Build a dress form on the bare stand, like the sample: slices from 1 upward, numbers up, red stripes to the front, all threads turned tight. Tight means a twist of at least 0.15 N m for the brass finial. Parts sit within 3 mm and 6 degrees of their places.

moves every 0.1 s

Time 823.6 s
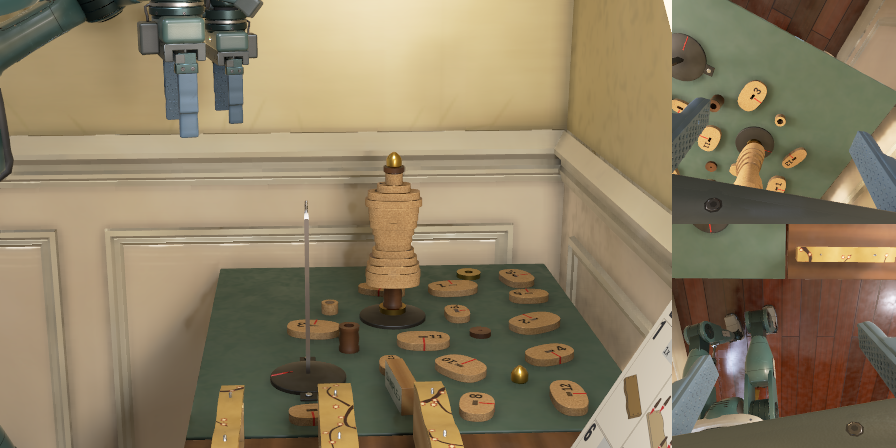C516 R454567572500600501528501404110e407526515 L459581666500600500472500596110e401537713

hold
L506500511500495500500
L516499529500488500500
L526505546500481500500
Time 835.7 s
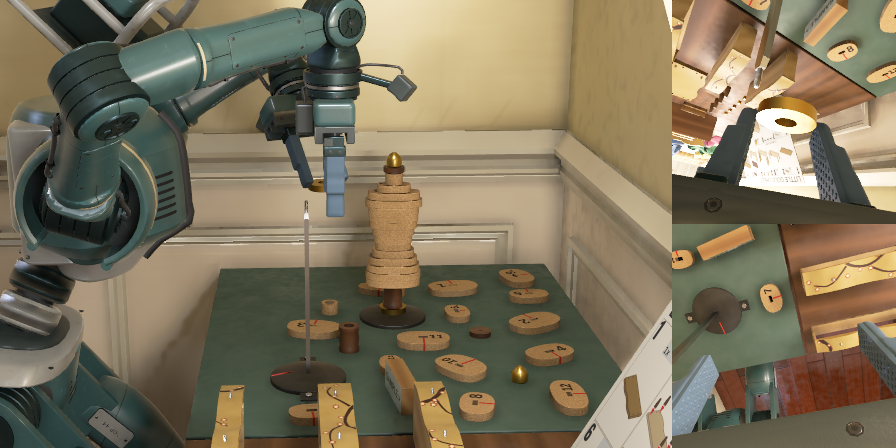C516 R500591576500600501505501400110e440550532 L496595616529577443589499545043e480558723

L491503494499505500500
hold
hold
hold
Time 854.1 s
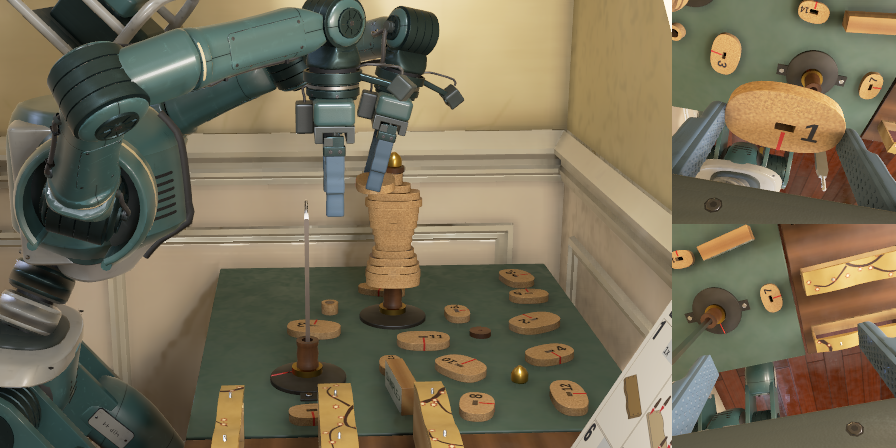C516 R499591576500600501505501400110e440551532 L511598631475597500501500400087e482562690

L489494489
hold
L500500500
hold
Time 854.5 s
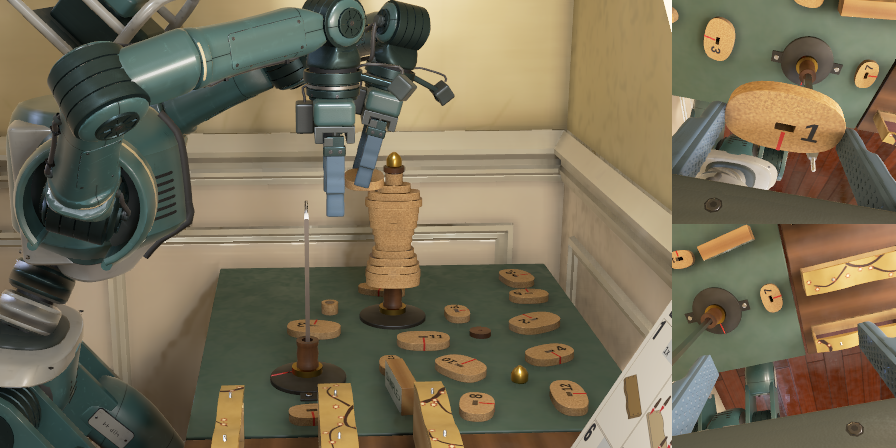C516 R500591576500600501505501400110e440551532 L509596628474597500502500400087e481562688

L498500499
L485501491
L471501481
L461502474
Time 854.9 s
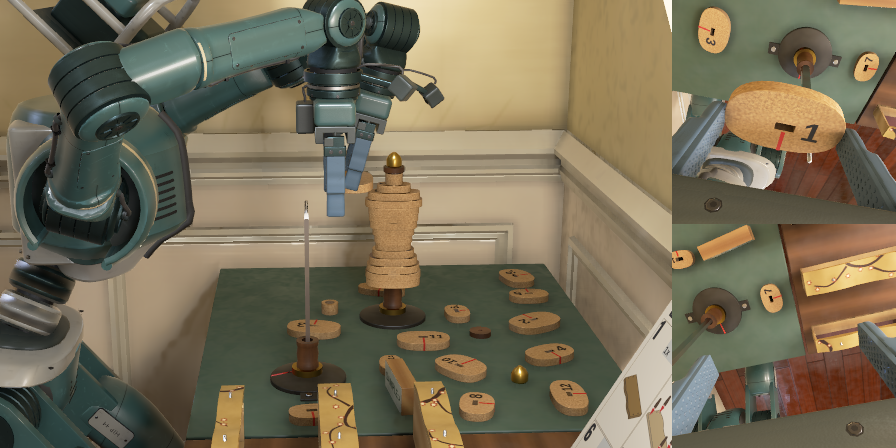C516 R500591576500600501505501400110e440551532 L503596624474597500502500400087e481561688

L461503474e493491493
L469504480
L481504488
L491503495
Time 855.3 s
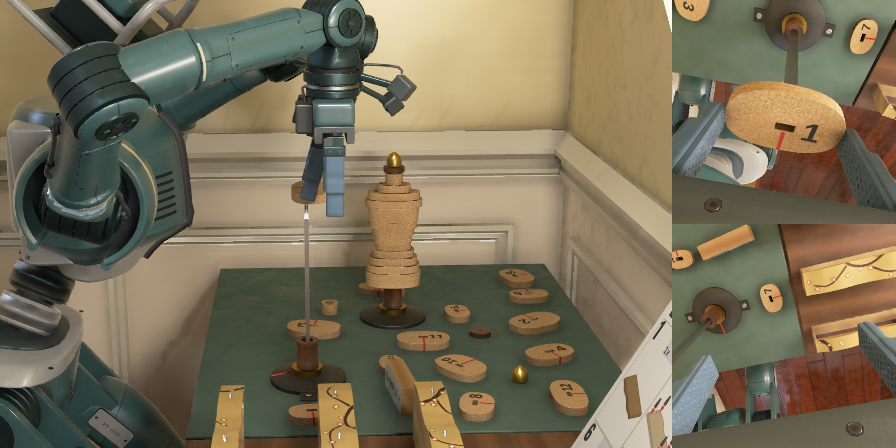C516 R500591576500600501505501400110e440551532 L490598616474597500502500400087e479558686

hold
L500500500
hold
hold
L500502500
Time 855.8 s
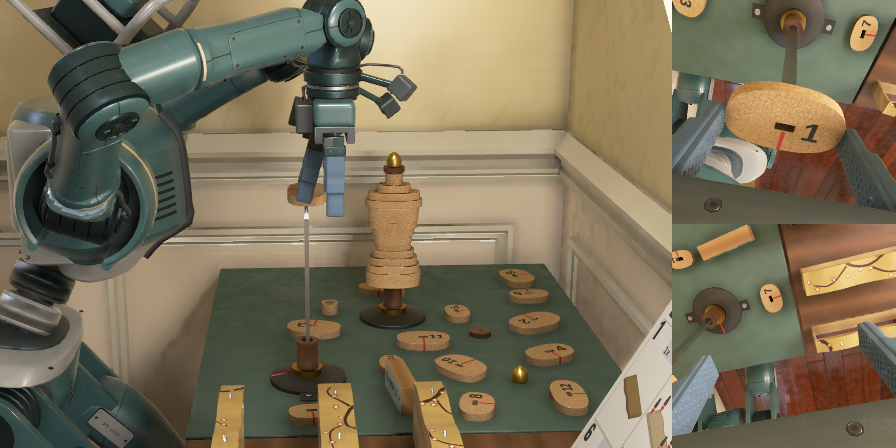C516 R500591576500600501505501400110e440551532 L489598616474597500501500400087e479558686

L500504500
L501505500
L501504500
L500503500
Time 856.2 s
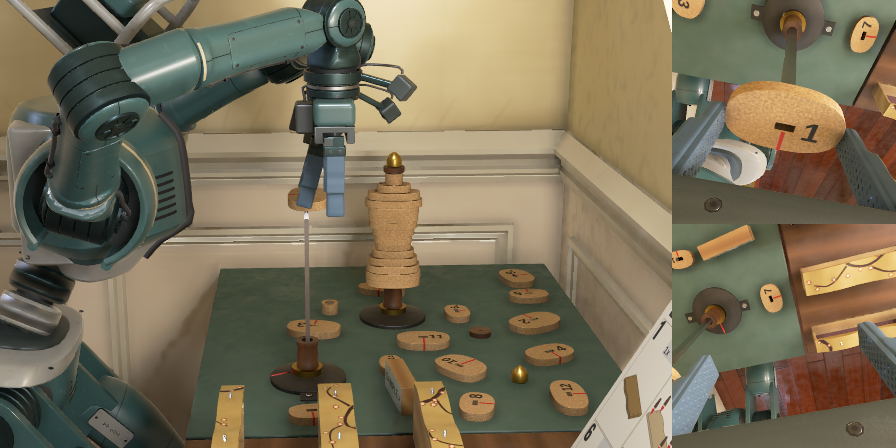C516 R500591576500600501505501400110e440551532 L489600615474597500502500400087e479559686

hold
L500500500
hold
L500500500
L500505500
L500510500
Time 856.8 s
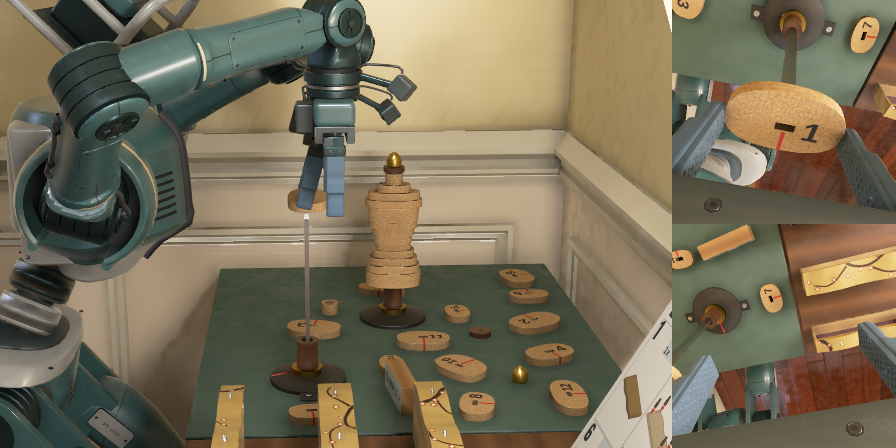C516 R500591576500600501505501400110e440551532 L489600615474597500501500400087e479559686

L500513500
L500514500
L500515500
L499518500500500501500
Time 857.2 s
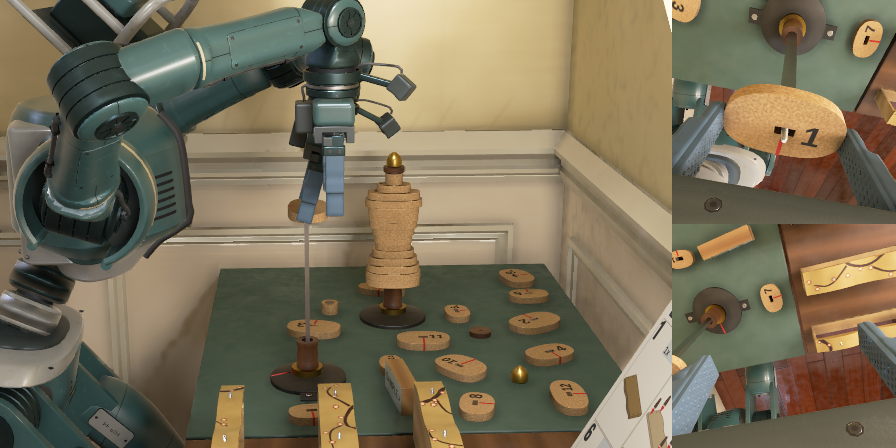C516 R499591576500600501505501400110e440551532 L489605616474597499502500400088e481561687

L500510500500500506500
L500503500500500512500
L500500500500500516500
L501500500499500516500
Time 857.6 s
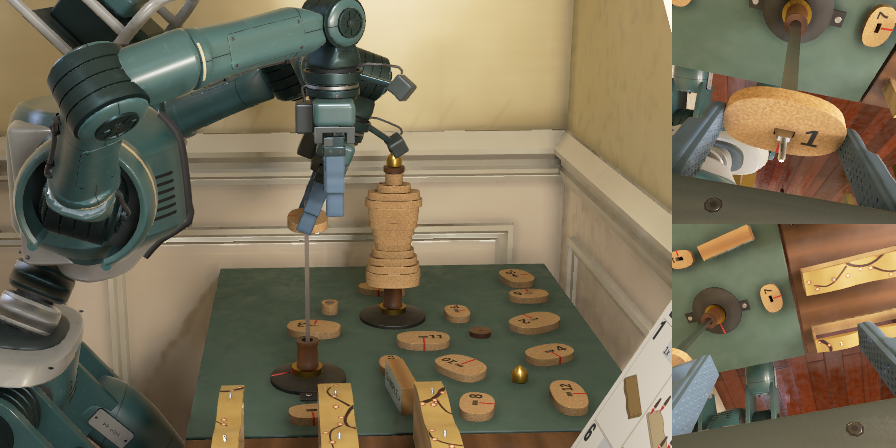C516 R500591576500600501505501400110e440551532 L489609616460592499502500400087e483567685

L501500500499501516500
L501503500500501514500
L501520500500500507500
L501539500500500499500
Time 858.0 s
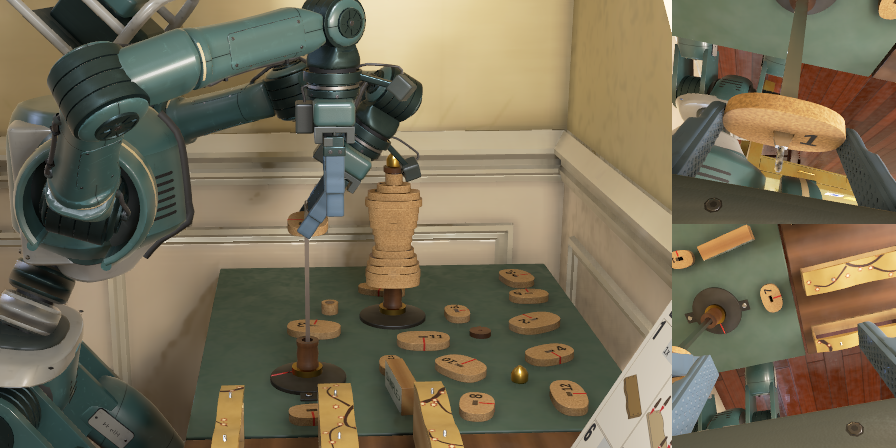C516 R500591576500600501505501400110e440551532 L489612615444583499501500400087e485574682

L501552500500500497500
L500557500500500498500
L500558500
L500554500
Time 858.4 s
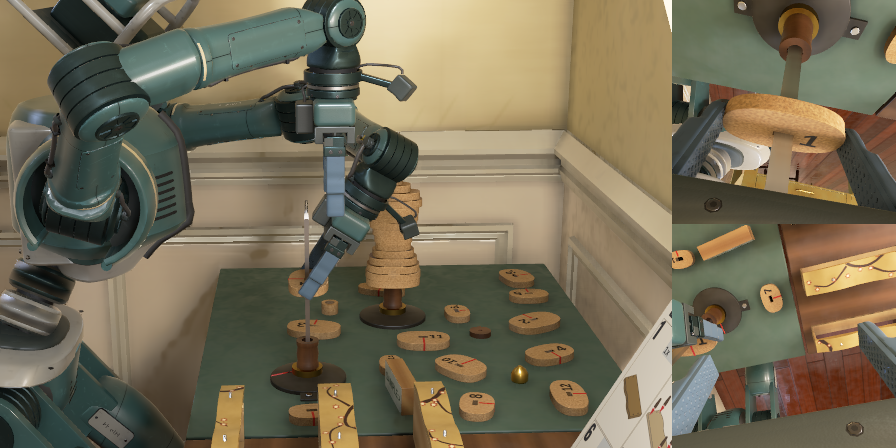C516 R500591576500600501505501400110e440551532 L489634616446584499502500400087e488584684

L500544500
L500531500
L500519500
L500511500500500499517
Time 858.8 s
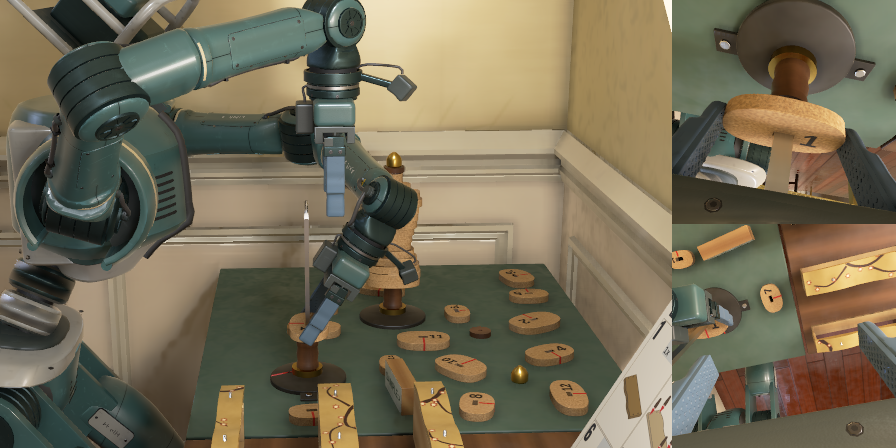C516 R500591576500600501505501400110e440551532 L489649616446584499502500400087e488592684

L500505500
hold
hold
hold
hold
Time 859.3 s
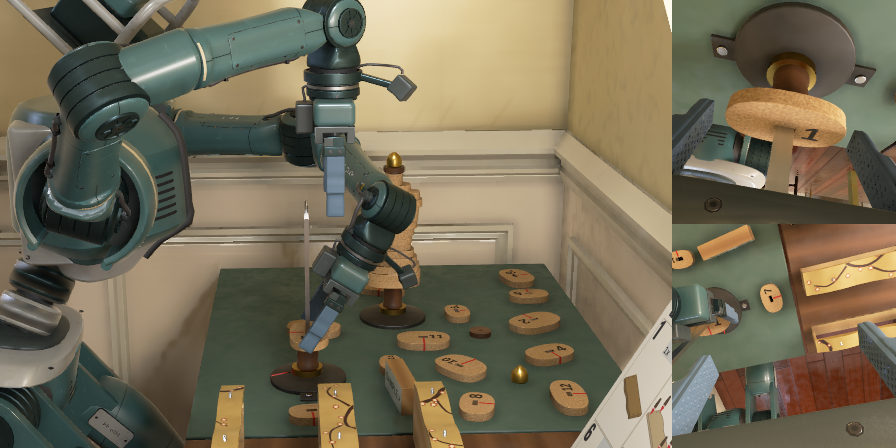C516 R500591576500600501505501400110e440551532 L489650616447585499501500400104e488592684

L505492501500498499500
L510483505500496497500
L516477519501489493500
L518476533502481488500
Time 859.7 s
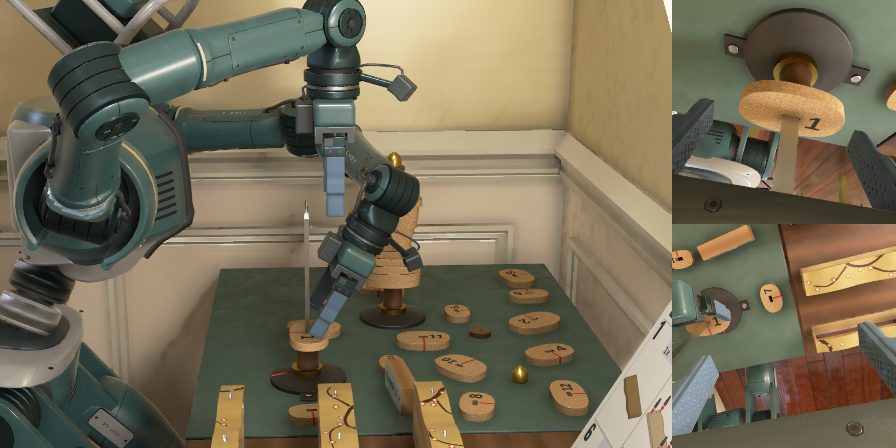C516 R500591576500600501505501400110e440551532 L493644619452587496509501400104e489587689

L514476545503475485500
L504477551505472484500
L494478553507472483500e480450561
L487479554509472484500
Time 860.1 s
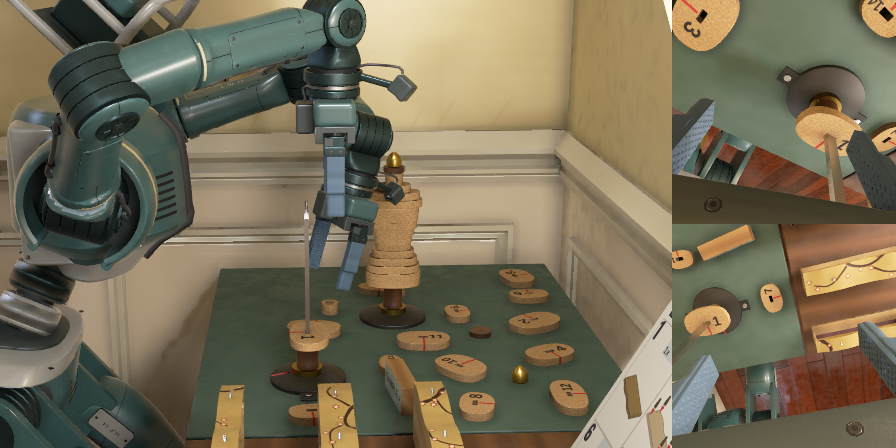C516 R500591576500600501505501400110e440551532 L496635639477597488546500411104e486569716

L483479555510474486500
L482480554511477488500
L486484544510485491500
L491488531507493495500
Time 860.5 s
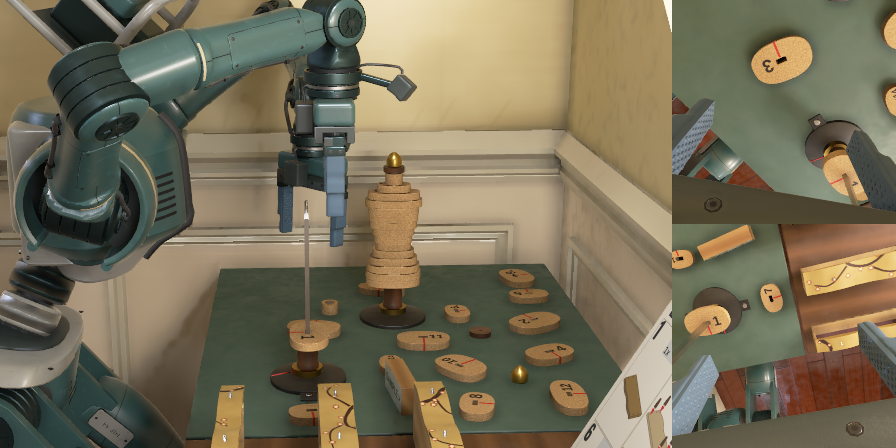C516 R499591576500600501505501400110e440551532 L489627660498600496572499430104e473553732

L497494516504498498500
hold
hold
hold
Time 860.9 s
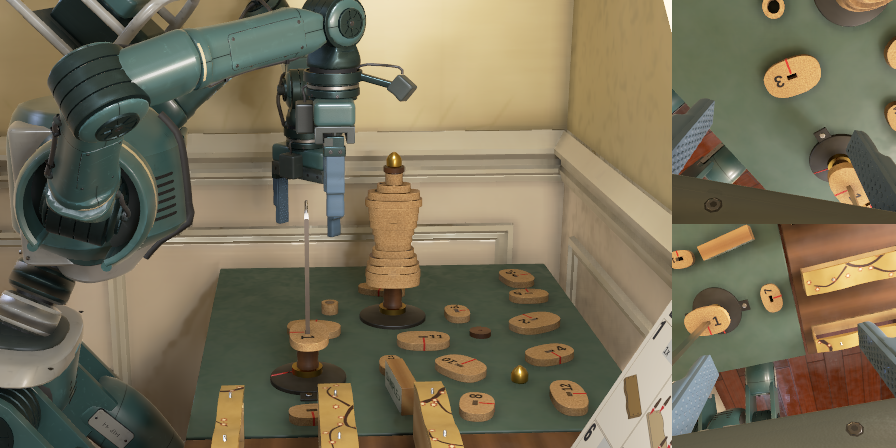C516 R500591576500600501505501400110e440551532 L489625664500600500573499432104e471552735

L499500500 B503500500
B511499500
B519498500
B518498500
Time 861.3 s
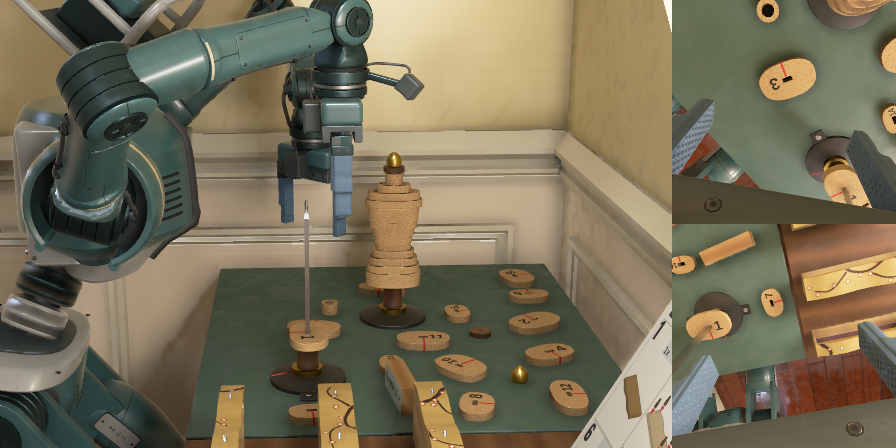C516 R503591576500600501505501400110e444551532 L492625664500600500573500431104e475552734

hold
hold
hold
hold
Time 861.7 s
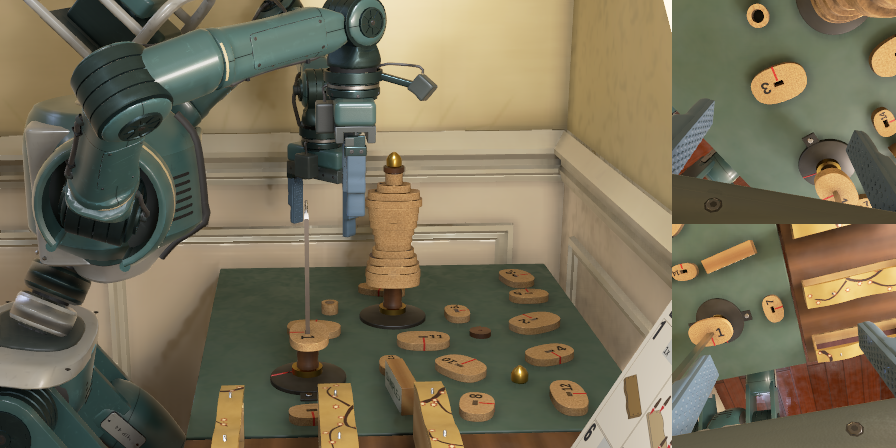C516 R506591576500600501505501400110e446551531 L495625664500600500573500431104e477552734

hold
hold
R487506501502511502460
R475513501505522505460
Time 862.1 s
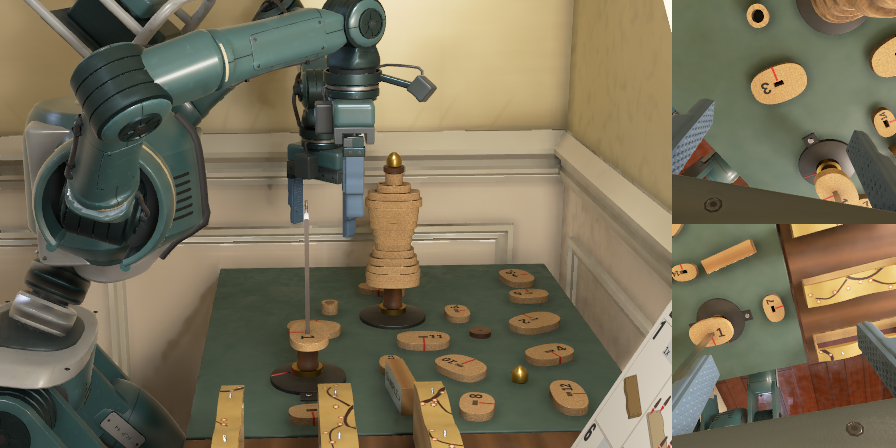C516 R505591576500600501504501400109e445551531 L495625664500600500573500431104e477552734

R469517501507531506464
R469518501508536507500
R473518504509538508500
R479517506511539508500
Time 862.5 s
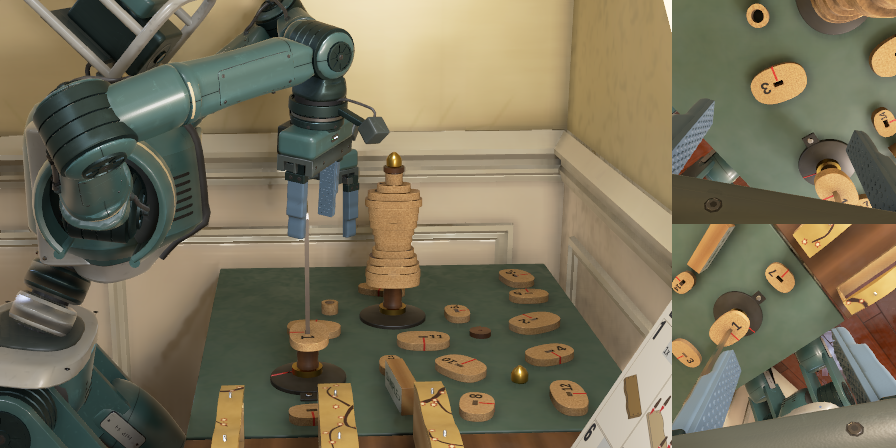C516 R492599577494599515452510413068e437560523 L495625664500600500573500431104e477552734

R486514509513539508500
R492511512515538509500
R499507514516538510500
R505504515518537510500
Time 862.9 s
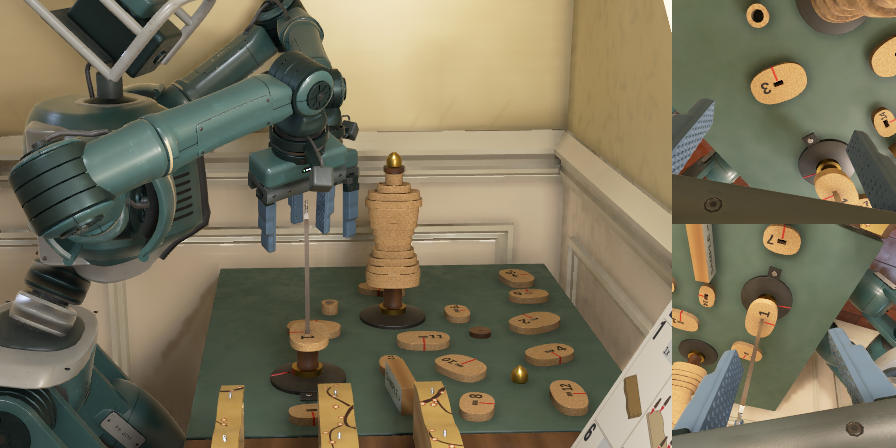C516 R488604581496592538412515454068e432574517 L495625664500600500573500431104e477552734

R511501516520536511500
R516497516522535512500
R522492516524534514500
R526489515526533516500
